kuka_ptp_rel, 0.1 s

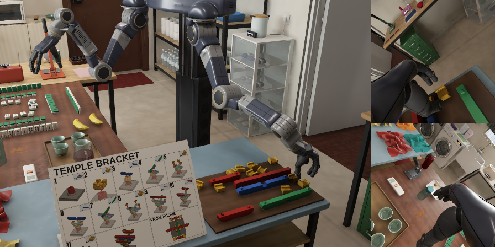R joints 12 45 4 104 7 -113 -11, 521 -280 319, 0 0 -100, 100 0 0, 96, tips 15 -12 123, 21 106 124, 4 106 125, -13 107 122, -28 104 102. L joints 71 50 9 35 -44 -80 87, 125 764 59, 0 0 -100, 92 -38 0, 38, tips 14 -20 124, 24 -74 125, 6 -73 125, -10 -40 66, -21 -39 59. Torso joints 686. Base. Camera 1340 1281 837, -67 -61 -42, -68 73 1

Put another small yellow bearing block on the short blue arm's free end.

L: PTP_REL {A1 0.10, A2 -0.20, A3 -0.03, A4 -0.68, A5 -0.06, A6 0.69, A7 0.53}
L: GRIP(38.5)
